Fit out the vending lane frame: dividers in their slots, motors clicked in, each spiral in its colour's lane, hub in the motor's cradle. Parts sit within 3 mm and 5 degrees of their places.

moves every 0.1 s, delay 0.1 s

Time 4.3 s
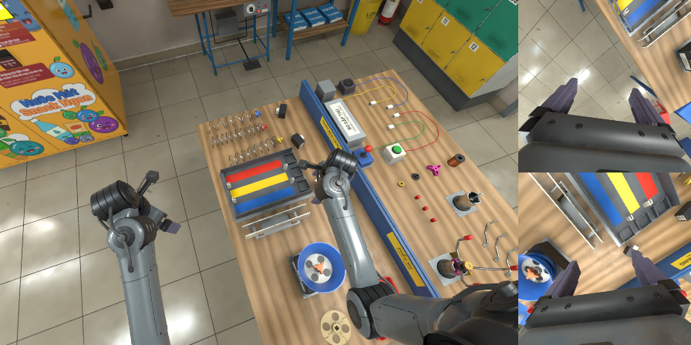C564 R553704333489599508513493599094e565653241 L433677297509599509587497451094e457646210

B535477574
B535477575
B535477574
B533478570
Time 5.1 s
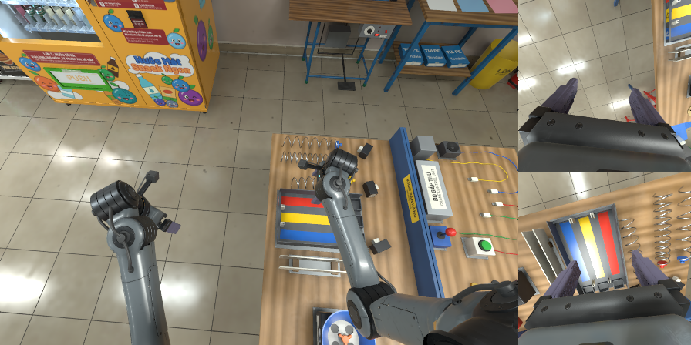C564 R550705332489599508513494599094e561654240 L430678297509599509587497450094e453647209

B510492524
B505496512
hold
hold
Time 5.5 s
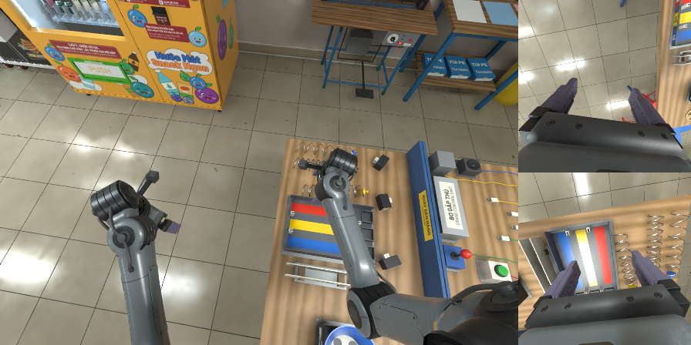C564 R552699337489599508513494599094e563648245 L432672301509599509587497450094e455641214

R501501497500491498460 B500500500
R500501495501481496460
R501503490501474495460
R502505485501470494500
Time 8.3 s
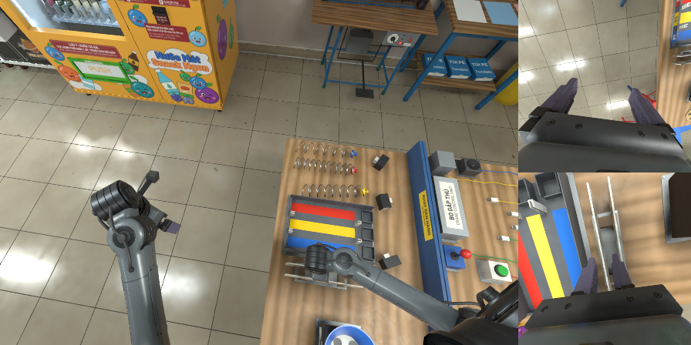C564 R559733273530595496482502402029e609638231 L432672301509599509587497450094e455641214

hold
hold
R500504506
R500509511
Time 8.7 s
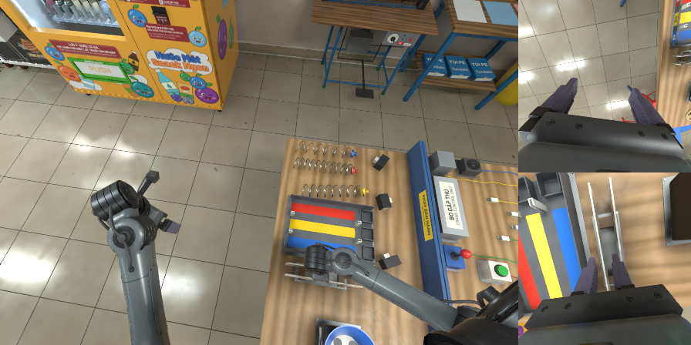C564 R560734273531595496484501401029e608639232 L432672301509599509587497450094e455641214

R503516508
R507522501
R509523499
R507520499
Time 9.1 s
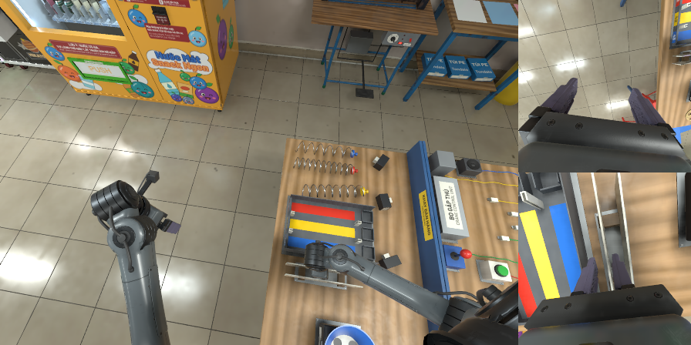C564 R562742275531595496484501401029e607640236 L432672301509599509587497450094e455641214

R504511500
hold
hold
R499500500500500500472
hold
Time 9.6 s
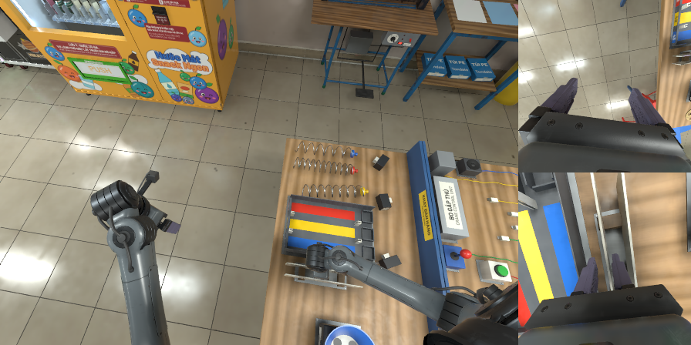C564 R563746275531595496484501401029e607640239 L432672301509599509587497450094e455641214

R500500500
hold
hold
hold
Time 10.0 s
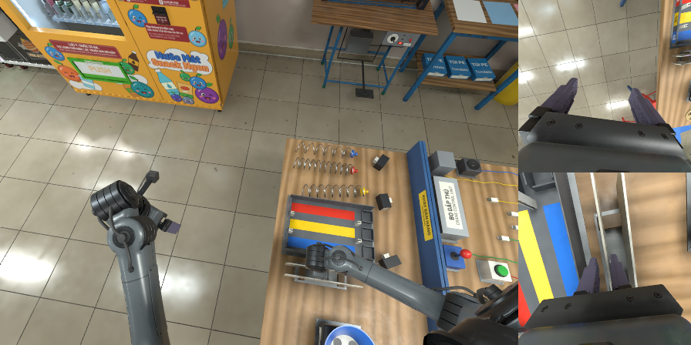C564 R563746275531595496484501401016e607640239 L432672301509599509587497450094e455641214

hold
hold
hold
hold
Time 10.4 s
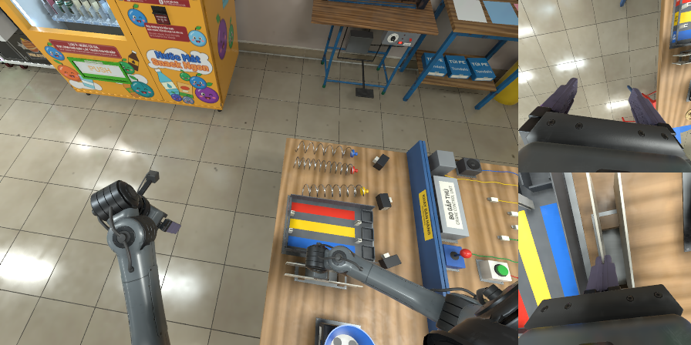C564 R563746274531595495484500401003e606640238 L432672301509599509587497450094e455641214

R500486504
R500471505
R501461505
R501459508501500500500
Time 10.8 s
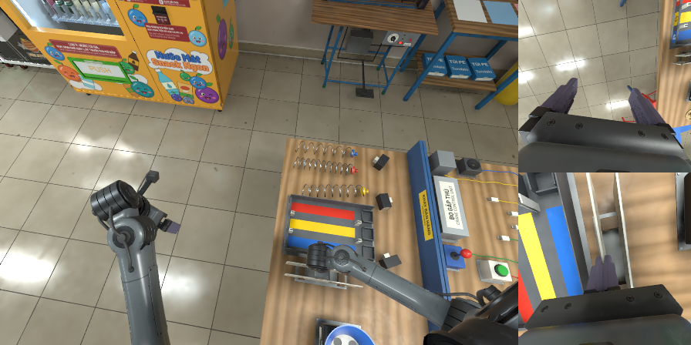C564 R563740274530595495484500401003e608639235 L432672301509599509587497450094e455641214

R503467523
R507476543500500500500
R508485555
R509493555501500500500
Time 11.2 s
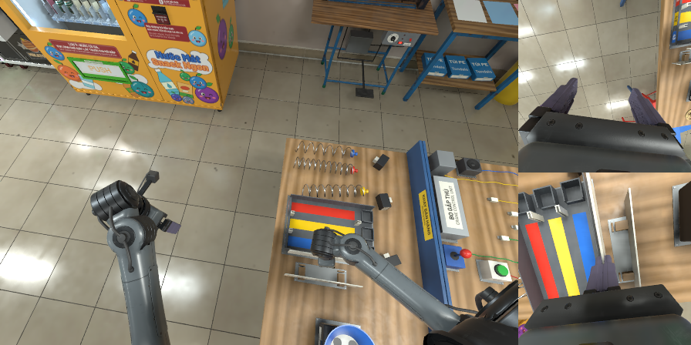C564 R564726285530595496484501401003e604640228 L432672301509599509587497450094e455641214

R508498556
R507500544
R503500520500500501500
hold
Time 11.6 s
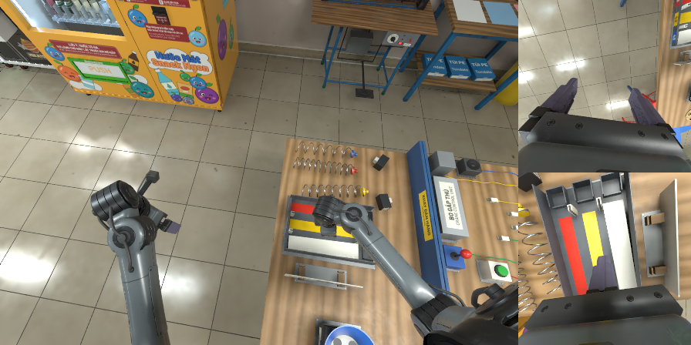C564 R568724308530595496484501401000e595644239 L432672301509599509587497450094e455641214

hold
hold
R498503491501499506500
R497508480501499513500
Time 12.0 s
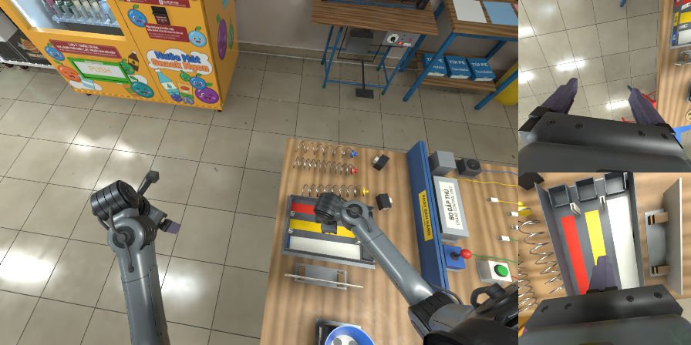C564 R568724308529596496484501401000e595644239 L432672301509599509587497450094e455641214

R499522471501499515500
R500533471502499515500
R501532479502499513500
R500524487502499509500
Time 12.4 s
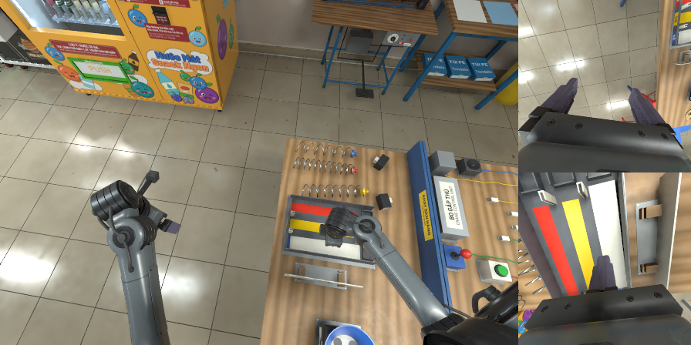C564 R567731299511599498485500401000e599642228 L432672301509599509587497450094e455641214

R499512495501500504500
R500504499
R499500501500500501500
R500500500
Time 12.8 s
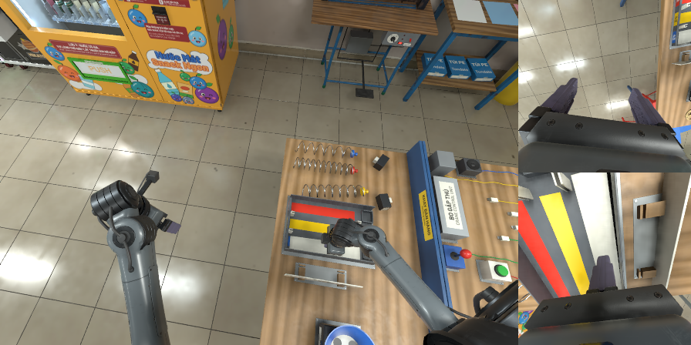C564 R567739295501600500486500401000e602641226 L432672301509599509587497450094e455641214

hold
R500502500
R500509500
R501517500
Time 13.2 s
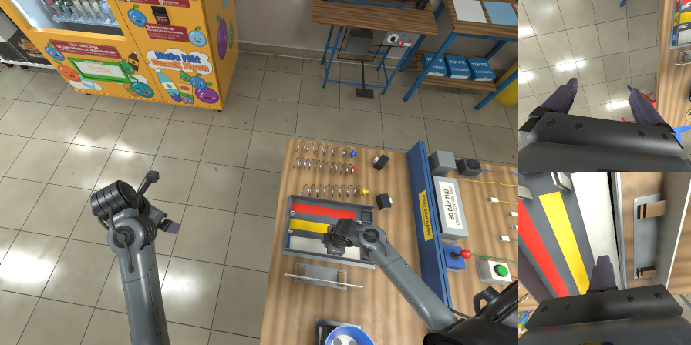C564 R567740294500600500486500401000e601641226 L432672301509599509587497450094e455641214

R501521500500500499500
R500522500
R500521500
R501518500
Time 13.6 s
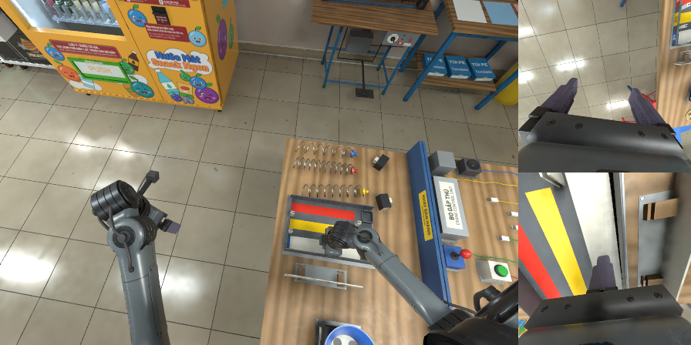C564 R567748294501600500486500401000e601642231 L432672301509599509587497450094e455641214

R503510500
R506503499
hold
hold
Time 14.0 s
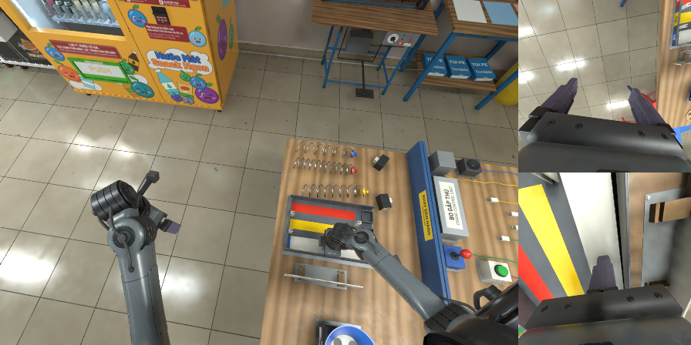C564 R568753295500600500486500401000e601642233 L432672301509599509587497450094e455641214

R500503501499502500500
R500503504499504500500
R500503507500506500500
R499503506500506500500
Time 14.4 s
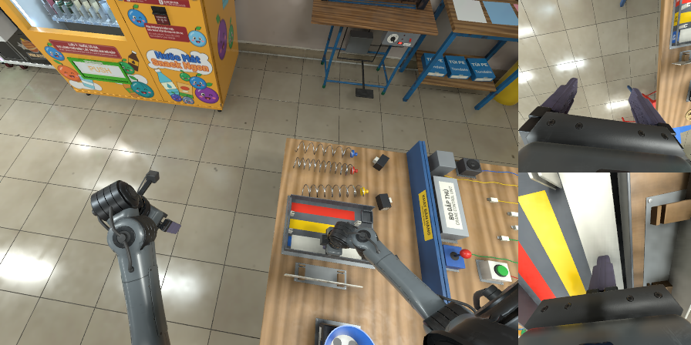C564 R569753296500600500483500401000e600642234 L432672301509599509587497450094e455641214

R499503504500505500500
R499503504500504500500
R499503504500503500500
R499501502
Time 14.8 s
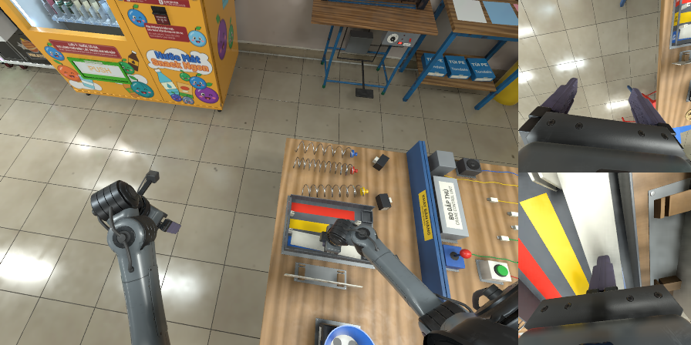C564 R569753298500600500476500403000e598643234 L432672301509599509587497450094e455641214

R499490499
R499478499
R500472500
R500475500e498499485
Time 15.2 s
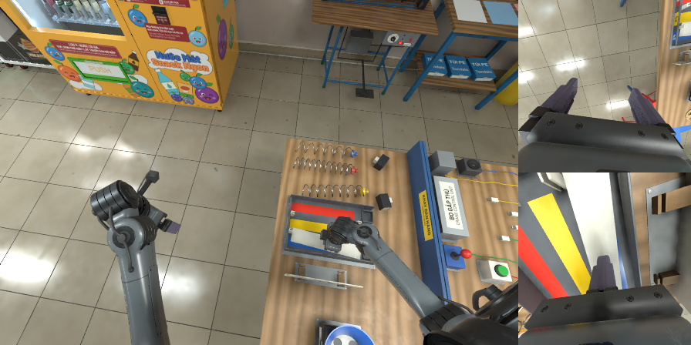C564 R569748299500600500475500403000e599643232 L432672301509599509587497450094e455641214

R500485500
hold
hold
hold
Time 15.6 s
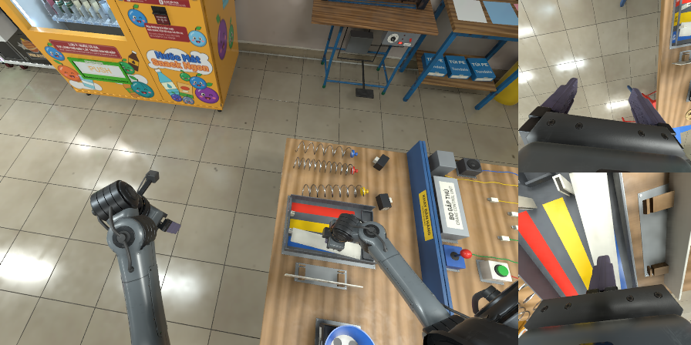C564 R569741299500600500475500403000e598643228 L432672301509599509587497450094e455641214

R492494503500500500540
R484490505500500500540
R482497506500501500540
R487506504500501499540
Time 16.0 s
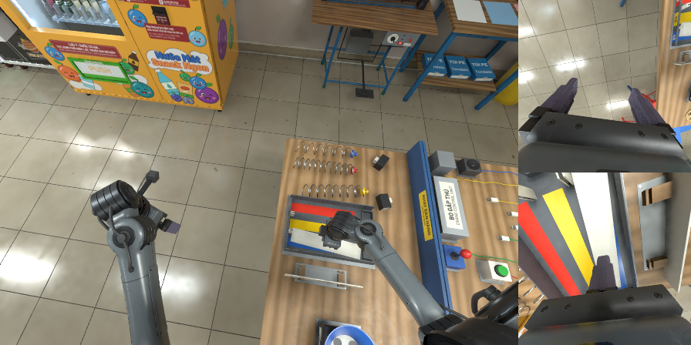C564 R564738300500600500475500403005e596643228 L432672301509599509587497450094e455641214

R493506502500500500540
R498502501500500500540
R500500500500500500500
hold
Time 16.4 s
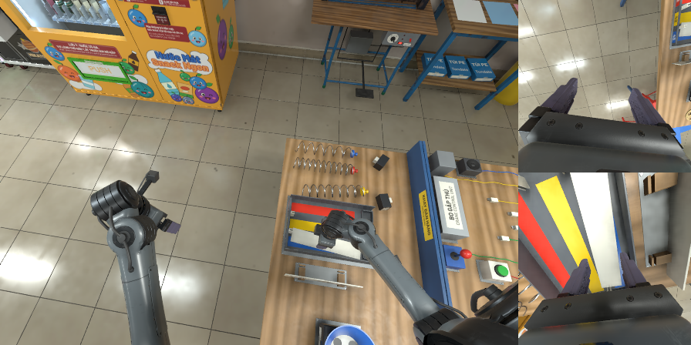C564 R562740301501600500474500403062e595644231 L432672301509599509587497450094e455641214

hold
hold
R500509500
R500518500
R500522500
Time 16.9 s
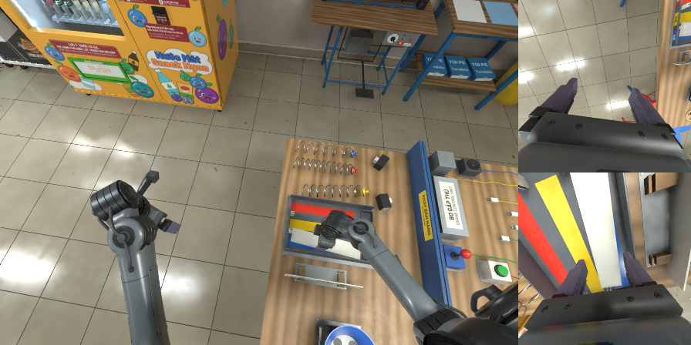C564 R562741301500600500474500403066e595644232 L432672301509599509587497450094e455641214

R500522500
R500520500
R500516500
R500509500
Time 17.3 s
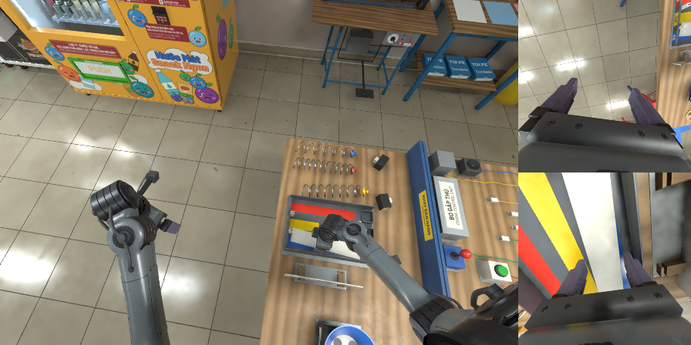C564 R562751301500600500474500403066e595645237 L432672301509599509587497450094e455641214

hold
hold
R500500500500500500480
hold
hold
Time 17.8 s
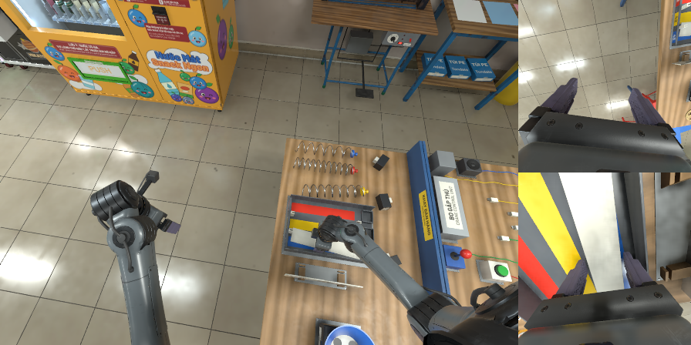C564 R562753301500600500474500403066e594645238 L432672301509599509587497450094e455641214

hold
hold
hold
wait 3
L498502501501502502500
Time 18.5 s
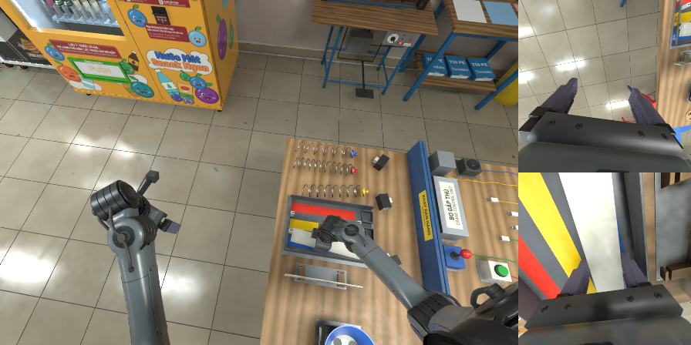C564 R562753301500600500474500403057e594645238 L432672301509599509587497450094e455641214

L495505503503506504500
L493508505505510506500
L492511507506513509500
L491513510508518512500
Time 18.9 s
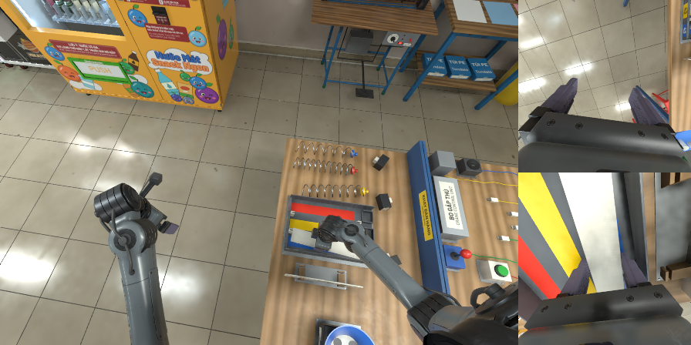C564 R562753301500600500474500403057e594645238 L430675303503599514580506441094e455642212

L491514512509522514500
L494515514511526515500
L499515516512530516500
L505515517513533517500
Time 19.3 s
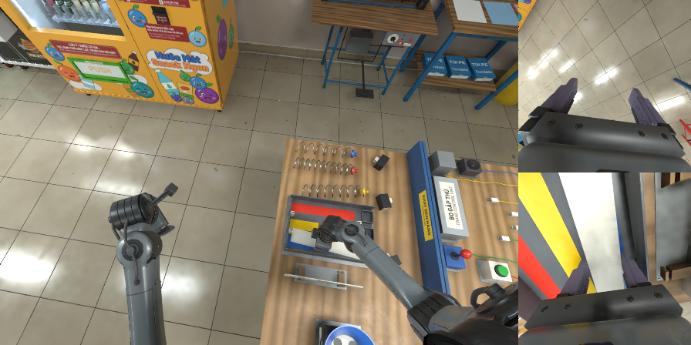C564 R562753301500600500474500403057e594645238 L426681309489595530551531419094e453644206

L513514518514536517500
L522514515515538516500e494505475
L533513512516540515500e493504474
L543512506517541514500e495503473
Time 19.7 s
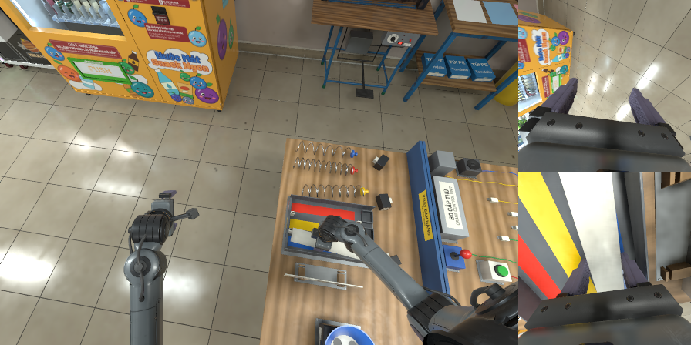C564 R562753301500600500474500403057e594645238 L434687316490583555492555417094e451646197

L553511499518541512500e496503473
L559509490519540510500e496502473
L563506481520539507500e496501473
L564504473520537504500e496500475
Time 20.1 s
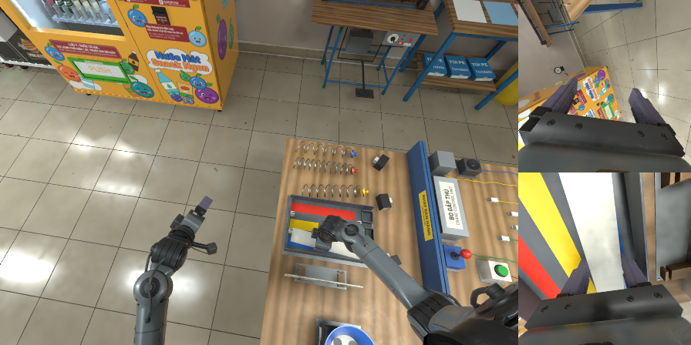C564 R562754301500600500474500403057e594645238 L457692314518565574440567456094e449647186

L562501466519533502500e496499477
L559497460518530499500e495498478
L553494458517527497500e495498480
L546492458516523495500e496498483
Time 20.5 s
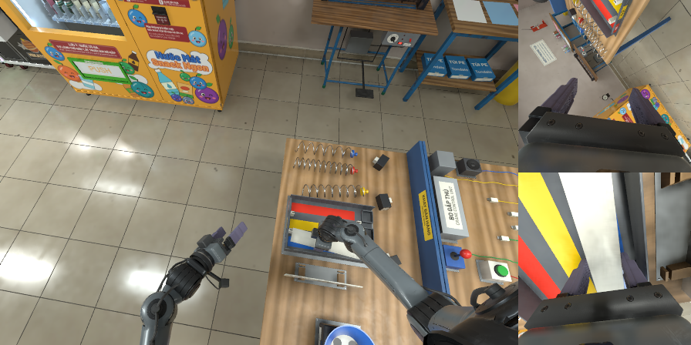C564 R562754301500600500474500403057e594645238 L484692298553544572430571509094e447647175

L539491459515519494500e496498485
L531491463512516494500e497498487
L523491469510512495500
L517492477507509496500
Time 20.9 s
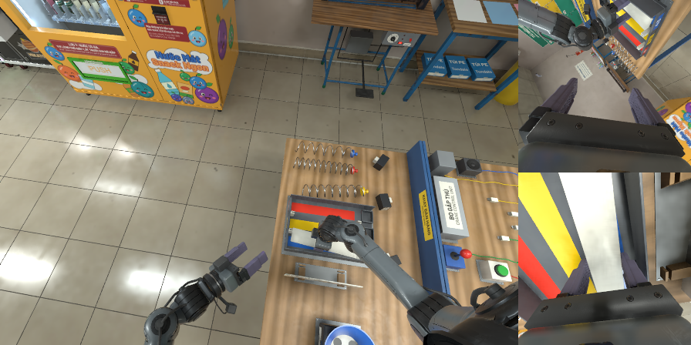C564 R562753301500600500474500403057e594645238 L499688281574525562442570541094e446646168

L511494484504506497500
L504497493502503498500
L501499497501501499500
L500500500
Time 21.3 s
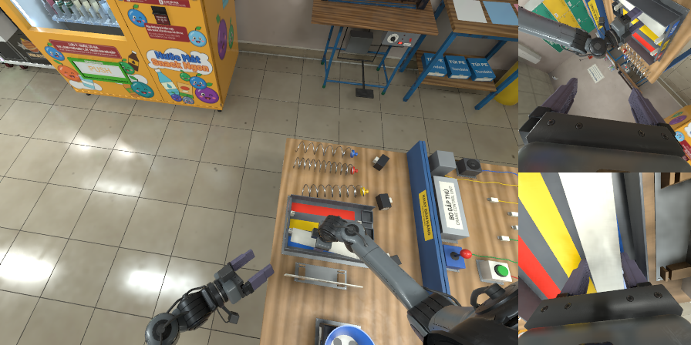C564 R562753301500600500474500403057e594645238 L503686275580518558448570549094e445645165

hold
hold
R500485500
R500470500
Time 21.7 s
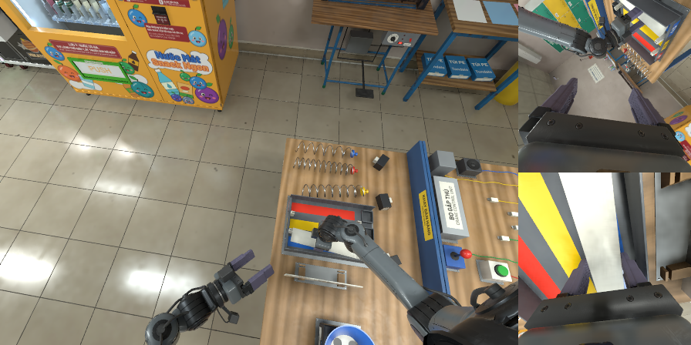C564 R562753301500600500474500403057e594645238 L503686275580518558448570549094e445645165

R500462500
R499460500500499501500
R499464500503496503500 L501500500
R498469500506491506500 L502501499
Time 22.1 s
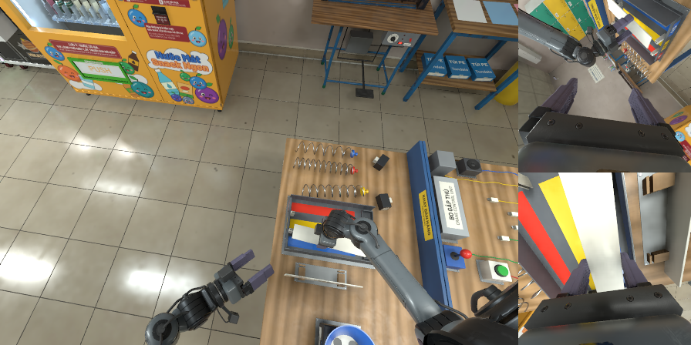C564 R561736301499600501475501403057e596644230 L503686275580518558448570549094e445645166

R496468498509486509500e513490476 L505502496
R493463497513483511500e520485472 L508502495500500500460
R491460495517480512500e531478470 L512503494500500500460
R489458494521478512500e536472469 L515504494500500500460
